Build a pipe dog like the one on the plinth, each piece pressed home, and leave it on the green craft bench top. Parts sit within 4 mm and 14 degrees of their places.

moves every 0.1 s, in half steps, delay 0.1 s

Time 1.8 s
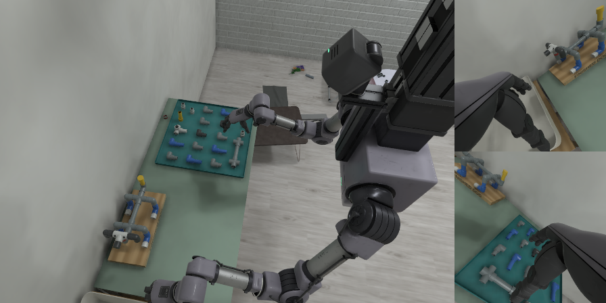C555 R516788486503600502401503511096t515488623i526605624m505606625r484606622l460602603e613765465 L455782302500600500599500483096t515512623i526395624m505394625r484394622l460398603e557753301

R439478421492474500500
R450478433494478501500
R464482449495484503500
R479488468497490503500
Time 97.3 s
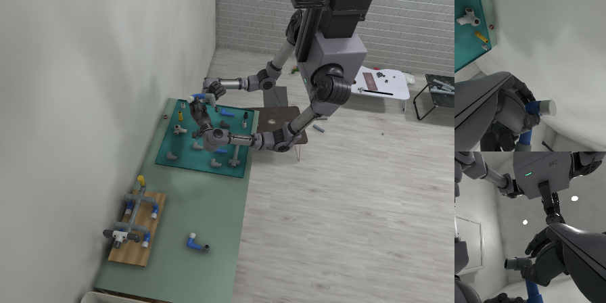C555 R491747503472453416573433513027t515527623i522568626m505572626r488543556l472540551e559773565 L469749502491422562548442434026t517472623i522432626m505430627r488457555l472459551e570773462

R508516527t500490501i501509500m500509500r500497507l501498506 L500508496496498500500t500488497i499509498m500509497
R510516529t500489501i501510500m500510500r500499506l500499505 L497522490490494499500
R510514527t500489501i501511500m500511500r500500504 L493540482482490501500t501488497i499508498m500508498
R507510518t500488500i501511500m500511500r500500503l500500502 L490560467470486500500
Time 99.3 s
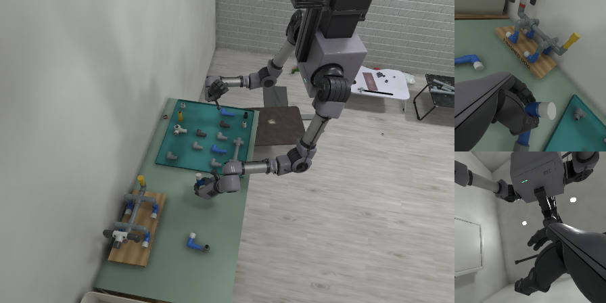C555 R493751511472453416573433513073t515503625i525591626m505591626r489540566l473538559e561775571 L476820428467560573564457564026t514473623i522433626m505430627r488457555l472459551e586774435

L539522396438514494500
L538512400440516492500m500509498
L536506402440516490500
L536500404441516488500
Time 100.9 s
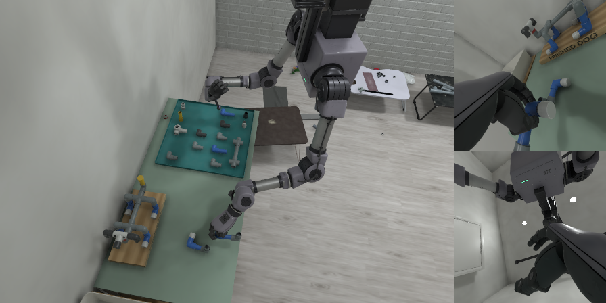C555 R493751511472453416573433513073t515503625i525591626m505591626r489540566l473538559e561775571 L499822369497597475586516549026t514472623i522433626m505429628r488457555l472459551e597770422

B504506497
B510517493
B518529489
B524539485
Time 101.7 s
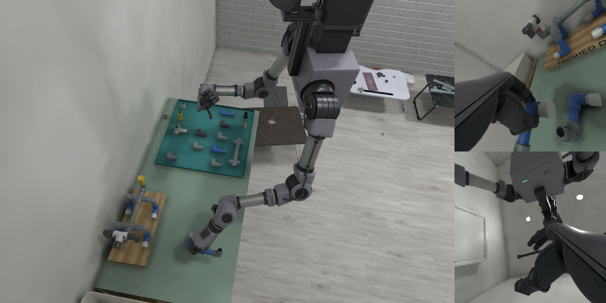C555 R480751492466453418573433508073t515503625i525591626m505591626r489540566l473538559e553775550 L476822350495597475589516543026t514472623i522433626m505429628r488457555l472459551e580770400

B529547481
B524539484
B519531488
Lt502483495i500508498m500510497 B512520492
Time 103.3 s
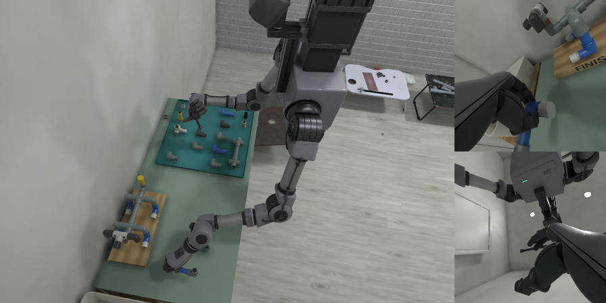C555 R467751477461453421574433503073t515503625i525591626m505591626r489540566l473538559e542775527 L454827335493597475591516538026t514472623i522433626m505429628r488457555l472459551e557771377

L500578500
L500568502
L500546502
L502528502
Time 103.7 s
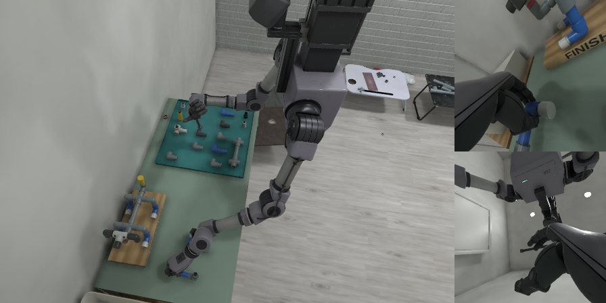C555 R467751477461453421574433503073t515503625i525591626m505591626r489540566l473538559e542775527 L454842335494597476591516538026t514472623i522433626m505429628r488457555l472459551e551772382

hold
L500504500
hold
hold
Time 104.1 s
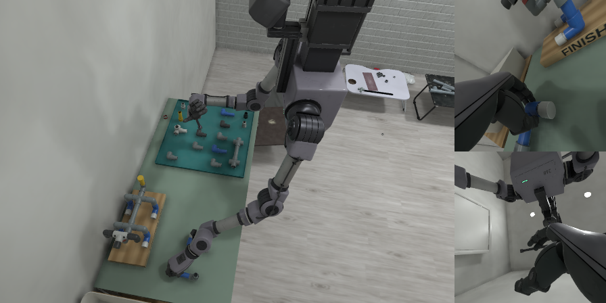C555 R467751477461453421574433503073t515503625i525591626m505591626r489540566l473538559e542775527 L454845335493597475591516538026t514472623i522433626m505429628r488457555l472459551e549772383

L502502498502502498500
L502506496
L502510494502504494500
L502516496503506492500
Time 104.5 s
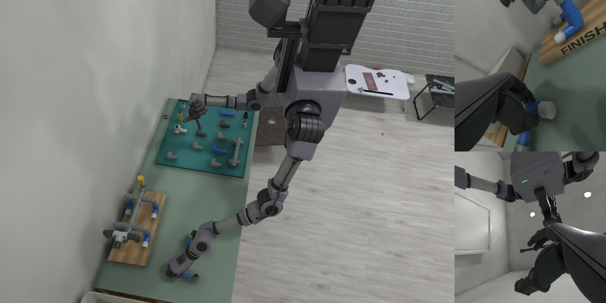C555 R467751477461453421574433503073t515503625i525591626m505591626r489540566l473538559e542775527 L455846334495597477592513536026t514472623i522433626m505429628r488457555l472459551e548771383

L502514496504506494500
L502508498504504496500
L502504500
hold
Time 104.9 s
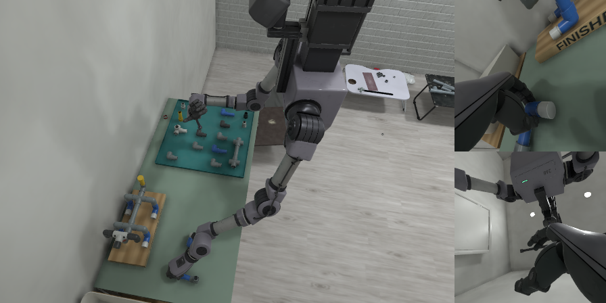C555 R467751477461453421574433503073t515503625i525591626m505591626r489540566l473538559e542775527 L455848334498598479594509534026t514472623i522433626m505429628r488457555l472459551e546771383

L500500500
hold
Lt501487497i500506499m500508498
Lt500496499i500502499m500503499
R500500498 Lt500501500i500499500m500499500
hold
R500500500 Lt500501500i500499500m500499500
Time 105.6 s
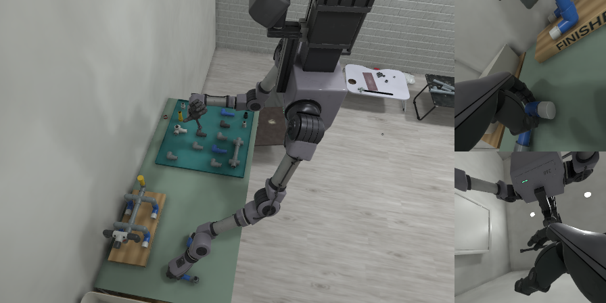C555 R467751477461453421574433503073t515503625i525591626m505591626r489540566l473538559e542775527 L455849334498598479594509534029t513474623i522432626m505428628r488457555l472459551e546770383

R500500502 L500498500i500499500
L500494502t500503500i500497500m500497500
L500484502t501508500i501492499m500493498r500501503l500501502
L500472504t501513500i501491499m500492497r500503506l501502505
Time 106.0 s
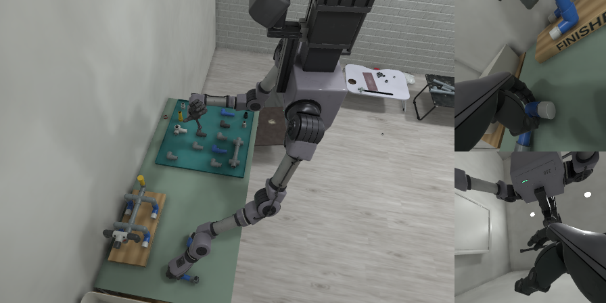C555 R467751477461453421574433503073t515503625i525591626m505591626r489540566l473538559e542775527 L455848334498598479594509534032t513475624i522430626m505426628r488457555l472459551e546771382

L503464516t501512501i501490500m500493498r500503507l501503505
L508460532502500500500t501507501i501494500m500497499r500502506l501502506
L520464553504502500500t501501501i500497500r500500505
L533474572506502500500l500500503
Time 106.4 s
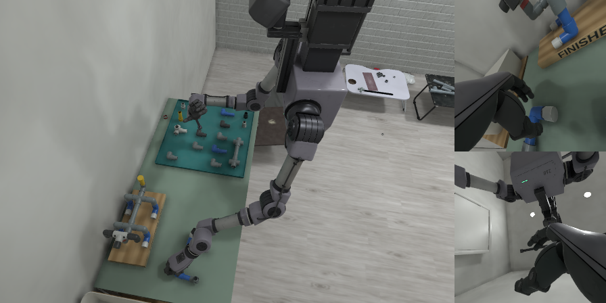C555 R467751477461453421574433503073t515503625i525591626m505591626r489540566l473538559e542775527 L456840339498598480594509534055t515488624i524419626m505418626r489460563l473463557e556773382

L546490591508500497500t500499500m500501500
L557500604512500497500r500500501
L570504607512498499500
L578502607514494499500
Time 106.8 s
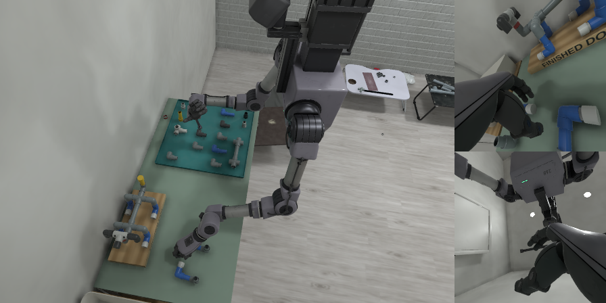C555 R467751477461453420574433503073t515503625i525591626m505591626r489540566l473538559e542775527 L465837356498599485594506534053t515487625i524419625m505419625r489460565l473462559e567776387

L583498599514492497500
L582490591514490499500
L575486573512488499500
L562486552510488499500
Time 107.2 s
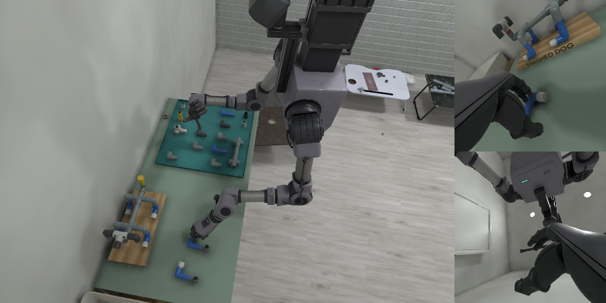C555 R467751477461453420574433504073t515503625i525591626m505591626r489540566l473538559e542775527 L485836380499600496591503541053t515487625i524419625m505419625r489460566l473462559e589778403

L540488533508492499500
L525490520506494500500
L513496509
hold
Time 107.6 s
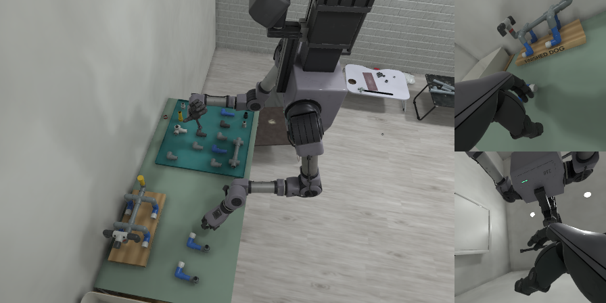C555 R467751477461453421574433503073t515503625i525591626m505591626r489540566l473538559e542775527 L492833387500600500589500546053t515487625i524419625m505419625r489460566l473462559e595777408

hold
hold
B498498497
B494492488
B488484476
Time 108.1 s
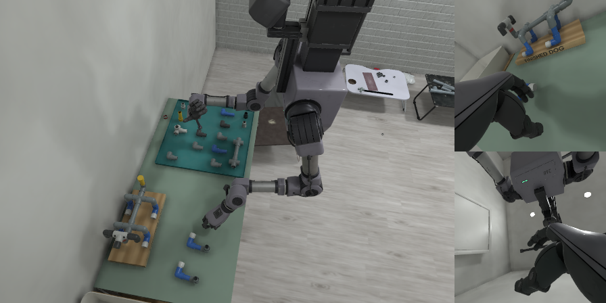C555 R467751478461453421574433503073t515503625i525591626m505591626r489540566l473538559e544775529 L493833388500600500589500546053t515487625i524419625m505419625r489460566l473462559e595777409

B482476462
B476470451
L502500502 B471464441
B467460434
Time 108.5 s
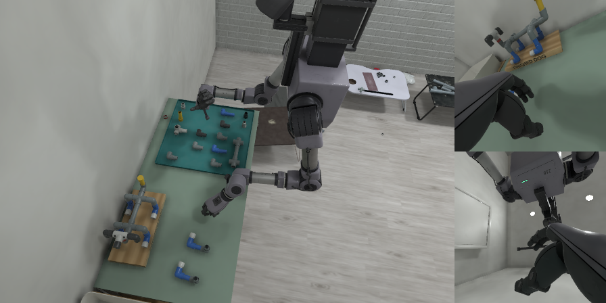C555 R478751503451453426574433494073t515503625i525591626m505591626r489540566l473538559e563775546 L492833410500600500594500534053t515487625i524419625m505419625r489460566l473462559e597777420

B464457429
B462454424
B462455424
B461455424
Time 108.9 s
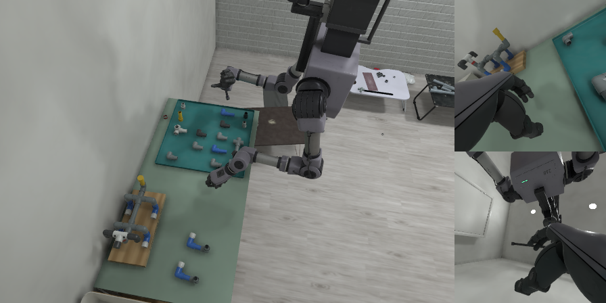C555 R505751543436453438571433478073t515503625i525591626m505591626r489540566l473538559e598775566 L499833449500600500599500513053t515487625i524419625m505419625r489460566l473462559e603777436

B464458430
B467460434
L499500498500500500500 B472465442
B476471451
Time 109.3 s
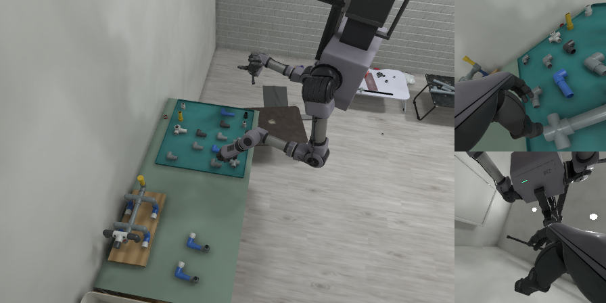C555 R534751571426454451565433465073t515503625i525591626m505591626r489540566l473538559e625775576 L511833480500600500600500495053t515487625i524419625m505419625r489460566l473462559e609777446

B482478464
B489485476
B495493489
hold
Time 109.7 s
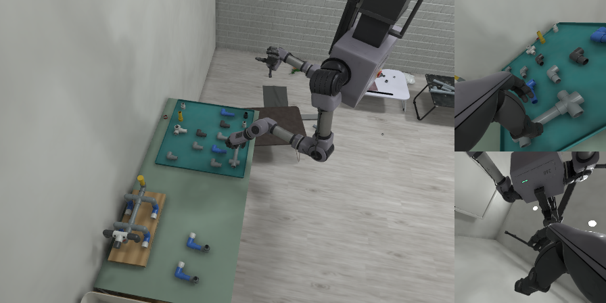C555 R555751586421454460561433458073t515503625i525591626m505591626r489540566l473538559e646775580 L522834499500600500599500483053t515487625i524419625m505419625r489460566l473462559e615777453

hold
hold
hold
hold
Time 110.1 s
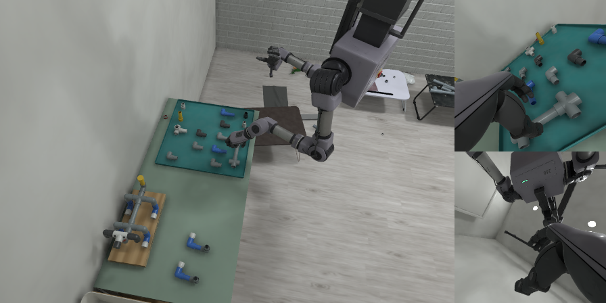C555 R555751586421453461561433458073t515503625i525591626m505591626r489540566l473538559e646775580 L521833499500600500598500482053t515487625i524419625m505419625r489460566l473462559e615777453

hold
L500508497t500497500i500503500m500503500
L500516497t500495500i500505500m500505500
L499530496m500505500
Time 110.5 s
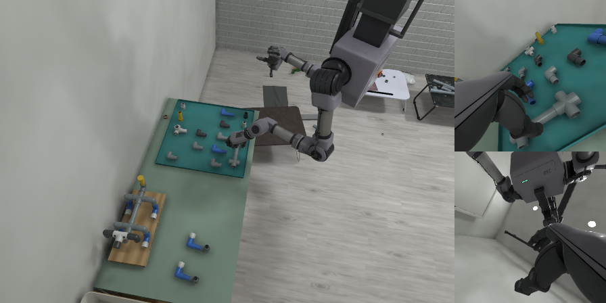C555 R555751586421453461561433458073t515503625i525591626m505591626r489540566l473538559e646775580 L521835499500600500598500482049t515485625i523421625m505422625r489460566l473462559e615777453

L499540496500502500500t500495500i500505500m500505500
L502544496t500496500i500505500m500505500
L502546496t500496500i500505500m500505500
L501536499t500496500i500505500m500505500
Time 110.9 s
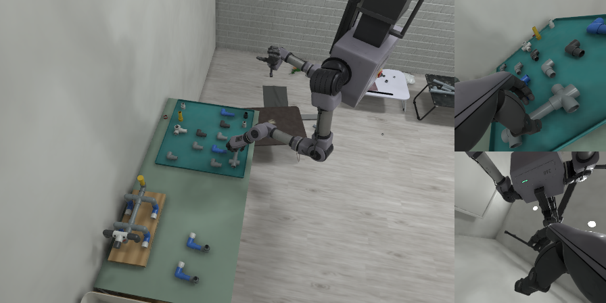C555 R556751586421453461561433458073t515503625i525591626m505591626r489540566l473538559e646775580 L522844498500600500598500482037t515480625i523427625m505428625r489460566l473462559e614777453

L500520500t500495500i500505500m500505500
L500510500t500495500i500505500m500505500
Lt500495500i500505500m500505500
Lt500495500i500505500m500505500
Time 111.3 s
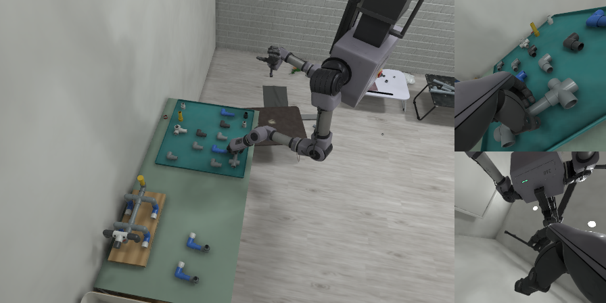C555 R556751586421453461561433458073t515503625i525591626m505591626r489540566l473538559e646775580 L522847498500600500598500482026t515475625i522433625m505434626r489460566l473462559e613777454

R500502500 Lt500495500i500505500m500505500
R497510500497502497500 Lt500495500i499505500m500506500
R496524498494504490500 Lt500495500i499505500m500506500
R493550495487510479500 Lt500500499i499506500m500500499
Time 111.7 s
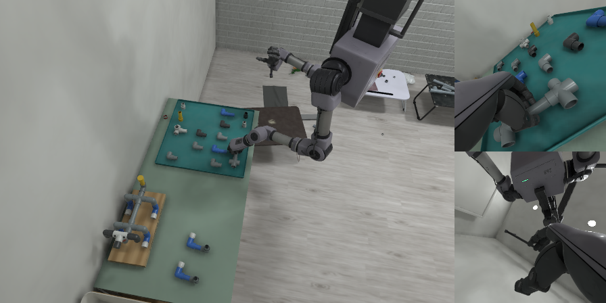C555 R555752586420454462559431458073t515503625i525591626m505591626r489540566l473538559e646775580 L522847498500600500598500482018t515471625i522438626m505439626r489460566l473462559e613777454

R492576491482514471500 L500498500t501493498i500503499m500503498
R495602488477516462500 L500492500t501484495i500506497m500507496r500500498l500500498
R498618486476520455500 L500482500t502475492i499509496m500511496r500500497
R507628481477520453500 L499462499t502475491i499511496m500511495l500500497
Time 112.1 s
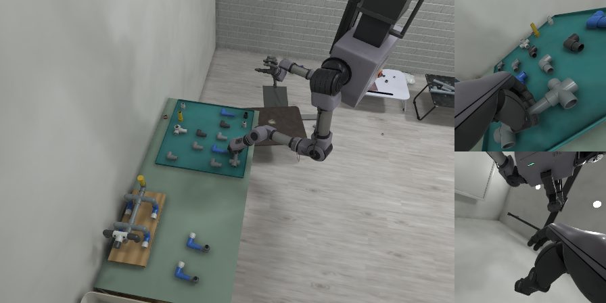C555 R553771585407471477536414464073t515503625i525591626m505591626r489540566l473538559e652778573 L521846498500600500598500482016t515470624i522439625m505440625r489460565l473462558e613777454

R514628474479518455500 L499444499t503476492r500500497
R521626473480518456500 L499432501t503477492m500512495r500500497l500500498
R527622470483518456500 L500434500l500500498
R531608472485514462500 L501452499r500500497l500500498
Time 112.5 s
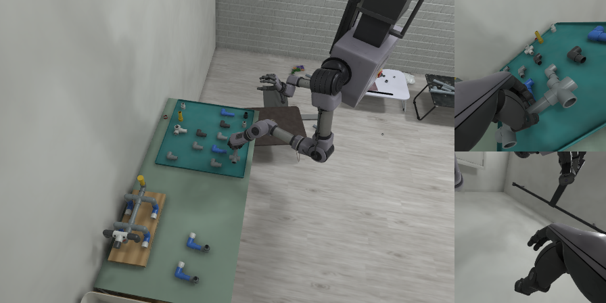C555 R556800580400501492501403476073t515503625i525591626m505591626r489540566l473538559e662780563 L521834498500600500598500482015t515469624i522439625m505440625r489460561l473462556e615776452

R530590473488510468500 L500470500
R522564480492508475500 L499486501r500499497l500499498
R515538487495504486500
R507518493498502494500
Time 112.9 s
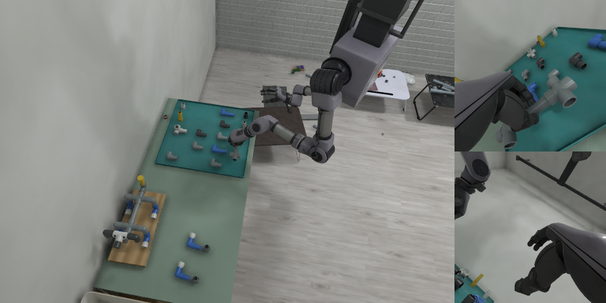C555 R562818575403522499478404485073t515503625i525591626m505591626r489540566l473538559e670780556 L522828498500600500598500482015t515469624i522439625m505440626r488459558l473462553e615776451

Lr500499499l500499498
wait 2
Lr500499499l500499499
B500501501
B500504505
